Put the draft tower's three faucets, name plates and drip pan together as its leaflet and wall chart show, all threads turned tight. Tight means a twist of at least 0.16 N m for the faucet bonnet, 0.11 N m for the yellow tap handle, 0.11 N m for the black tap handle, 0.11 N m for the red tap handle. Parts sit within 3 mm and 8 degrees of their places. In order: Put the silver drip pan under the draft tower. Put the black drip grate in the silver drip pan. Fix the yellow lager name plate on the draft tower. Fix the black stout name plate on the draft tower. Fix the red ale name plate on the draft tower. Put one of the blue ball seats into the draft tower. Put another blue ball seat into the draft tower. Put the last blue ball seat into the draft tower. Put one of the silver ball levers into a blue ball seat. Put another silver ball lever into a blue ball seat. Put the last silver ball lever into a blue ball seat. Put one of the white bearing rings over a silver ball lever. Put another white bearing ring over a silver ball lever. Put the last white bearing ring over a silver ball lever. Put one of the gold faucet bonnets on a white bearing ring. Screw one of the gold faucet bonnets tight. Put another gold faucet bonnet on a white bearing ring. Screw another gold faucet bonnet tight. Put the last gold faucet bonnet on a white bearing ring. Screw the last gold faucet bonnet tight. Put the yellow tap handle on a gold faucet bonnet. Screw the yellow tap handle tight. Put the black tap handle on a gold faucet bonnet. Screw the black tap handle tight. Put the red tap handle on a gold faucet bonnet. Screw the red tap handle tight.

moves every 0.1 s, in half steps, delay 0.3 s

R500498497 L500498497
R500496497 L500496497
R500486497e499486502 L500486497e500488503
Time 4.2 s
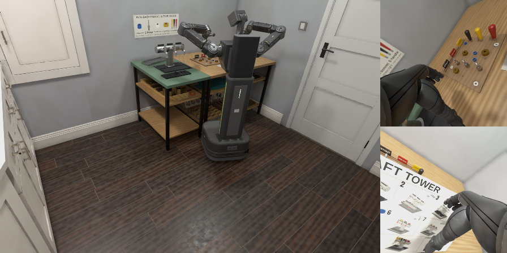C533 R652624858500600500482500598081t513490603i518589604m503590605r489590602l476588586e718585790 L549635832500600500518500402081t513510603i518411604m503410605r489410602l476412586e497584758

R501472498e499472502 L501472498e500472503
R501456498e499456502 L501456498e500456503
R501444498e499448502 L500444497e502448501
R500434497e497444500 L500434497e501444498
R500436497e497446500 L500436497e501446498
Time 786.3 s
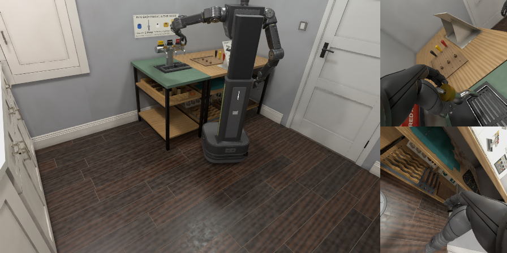C533 R682715761519598495476510597081t513490603i518589604m503590605r489590602l476588586e684611696 L494632833500600500420500440038t512485604i520435606m505435606r491465548l482465543e489571752

L502498499498448501500r500500502l501501502
L500498497498406501500l501501502
L502498496500384500500r500500502
L505496496503382500500r500500502l500500501
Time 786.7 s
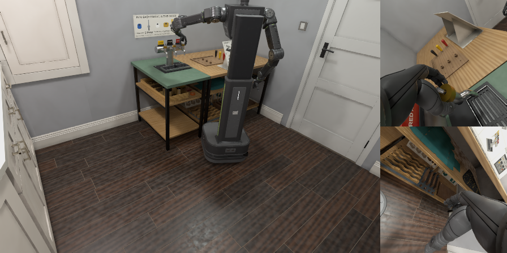C533 R682715761519598495476510597081t513490603i518589604m503590605r489590602l476588586e684611696 L494632834500600500423500436039t513486604i520435606m505435606r492466552l482467547e489571751

L507496500504386499500
L507496500504388499500i499501499
L506496501504384499500r500501501l500500501
L502494503506376501500
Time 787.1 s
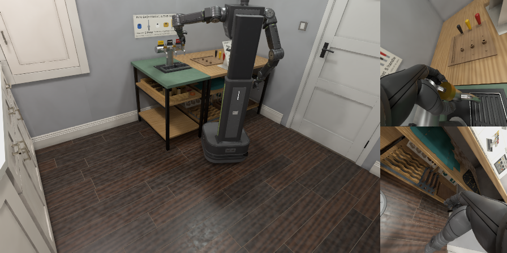C533 R682715761519598495476510597081t513490603i518589604m503590605r489590602l476588586e684611695 L494632833499600497477497403039t513486604i521434606m505435606r492466554l482468549e485566742

L500494503504376502500i500501500
L501494502505410504500
L500496500502450503500
L502498499
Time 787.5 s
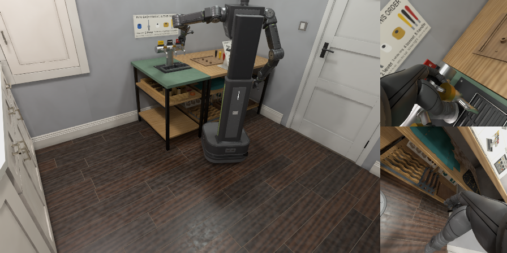C533 R682715761519598495476510597081t513490603i518589604m503590605r489590602l476588586e684611696 L495632833501600499543498410039t513486604i520435605m505435606r492467556l482468550e485567742

hold
hold
hold
hold
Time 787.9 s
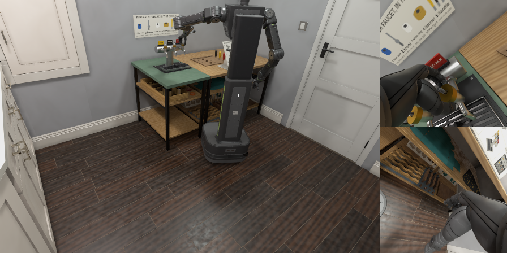C533 R682715761519598495476510597081t513490603i518589604m503590605r489590602l476588586e684611696 L494632834500600500568500427039t513486604i520436605m505435606r492467556l482468550e487570746

Lt500497500i500502500m500504499
Lt500495500i500504500m500506499
Li500504500
Lt500499500i500504500m500505500
Lt500495499i500501500m500502500
Lt501485497i499506499m500506498r500500498l500499498
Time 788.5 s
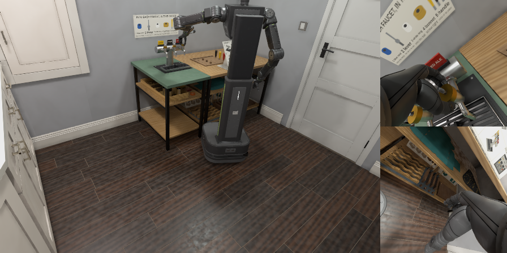C533 R682715761519598495476510597081t513490603i518589604m503590605r489590602l476588586e684611696 L494632834500600500568500427034t513484604i520438605m505438605r492467556l482468550e487571746

Lt502475493i499510498m499510496l501500498
Lt503474492i499512497m499512496r500500497l501500498
Lt503473492i499514497m499513496l501500498
Lr500500498
L502498499500510500500r500500498l500500498
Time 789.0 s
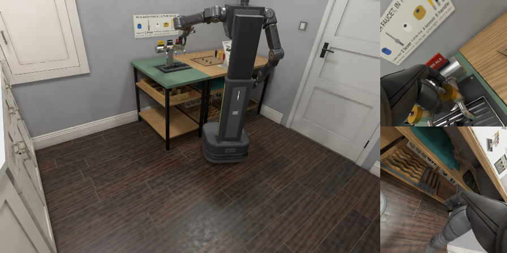C533 R682715761519598495476510597081t513490603i518589604m503590605r490590602l476588586e684611696 L494632834500600500568500427029t512482604i520440605m505440605r492467554l482467549e487571746

L502498499500552500500t503474491r500500498l500500498
L503500498499594498500
L503500498499618498500r500500498l500499498
L503500498502622499500
L503500498502618499500
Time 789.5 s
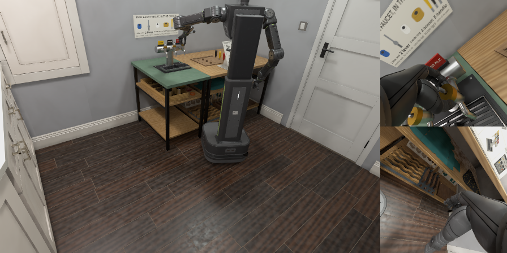C533 R682715761519598495476510597081t513490603i518589604m503590605r489590602l476588586e684611696 L494632834500600500562500421028t512481604i521440605m504441605r492467551l482467546e487570745

L502498499503614500500t503476492i497515496m501514495r500499498l500499499
L502498499502616499500e511512532
L503498498502626499500
L505498496502622496500
